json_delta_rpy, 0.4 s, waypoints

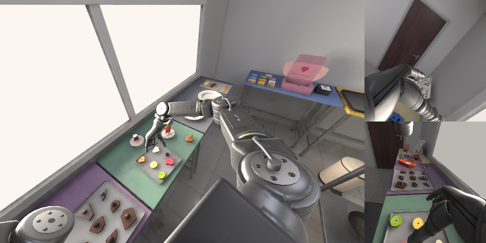R 483 -210 153, -43 15 -89, 33 95 0, 57, tips 13 -8 104, 13 86 104, 5 37 63, -8 33 56, -18 32 51. L 360 506 537, 68 70 -22, 72 -69 5, 81, tips 13 10 103, 18 -89 104, 3 -90 105, -11 -90 102, -24 -88 86. Base. Head -42 43. Camera 115 -57 691, 54 -49 -68, -68 -74 0

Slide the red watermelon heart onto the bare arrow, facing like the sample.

{"right": {"position": {"x": -15.4, "y": -41.9, "z": -60.3}, "rotation": {"roll": -1.6, "pitch": -4.8, "yaw": 0.1}, "grip": 0.51, "thumb": {"thumb_x": 0.1, "thumb_y": 10.4, "thumb_z": 0.6}, "index": {"index_x": 0.0, "index_y": -10.7, "index_z": 0.5}, "middle": {"middle_x": 0.0, "middle_y": 0.0, "middle_z": -0.2}, "ring": {"ring_x": 0.0, "ring_y": 0.1, "ring_z": -0.3}, "little": {"little_x": 0.1, "little_y": 0.1, "little_z": -0.5}}, "left": {"position": {"x": -0.1, "y": -0.1, "z": 0.1}, "rotation": {"roll": 0.0, "pitch": -0.1, "yaw": 0.0}}}
